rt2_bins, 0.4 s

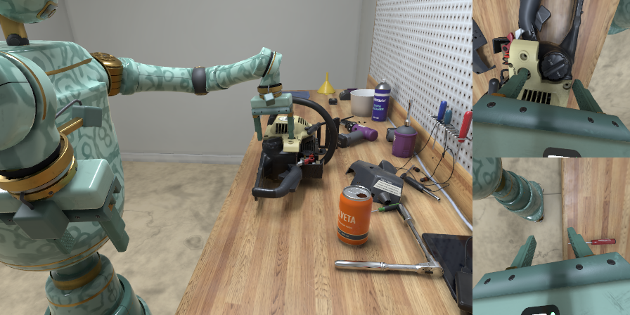R 352 -286 232, -5 33 -94, 98 18 1, 61. L 523 326 145, 9 1 -100, -98 15 -9, 85. Camera 606 -553 475, -21 89 -41, 98 20 -6

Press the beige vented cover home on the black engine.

0 128 128 128 128 128 128 115 128 128 124 128 128 128 93
